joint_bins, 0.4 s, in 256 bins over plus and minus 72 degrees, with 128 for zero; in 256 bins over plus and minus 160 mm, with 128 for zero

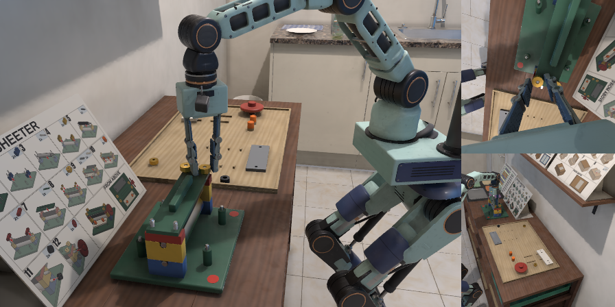R joints -23 41 1 65 -1 74 99, 590 239 145, 0 0 -100, 97 25 0, 33. Torso joints 240. Base. Camera 607 1027 548, -9 -90 -44, -100 10 -1

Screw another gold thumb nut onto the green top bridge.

131 121 128 129 128 134 122 61 128 128 128 128
